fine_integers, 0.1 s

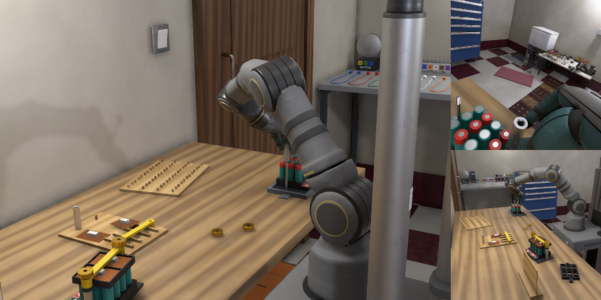R 362 -378 129, 11 -48 -87, -96 -27 3, 3, tips 14 28 105, 14 50 106, 6 38 53. Base. Camera -256 895 573, 51 -81 -30, -85 -53 -3
36154,-37768,12923,22022,-16559,5578,288,1352,2822,10485,1385,4955,10582,552,3786,5311,0,0,0

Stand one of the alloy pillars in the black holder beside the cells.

36130,-37756,11713,22028,-16573,5599,0,1473,4013,10089,1524,3810,10179,552,3786,5298,4,-1,0
